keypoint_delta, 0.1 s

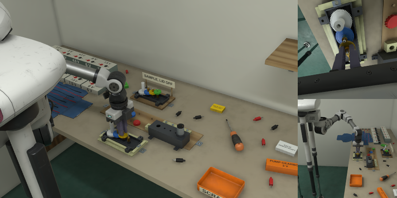R -154 833 1055, 0 100 -1, 60 1 80, 11. Camera 892, -3 55 84, 100 6 0

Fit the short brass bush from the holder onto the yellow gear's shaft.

R499501500494500491509501510
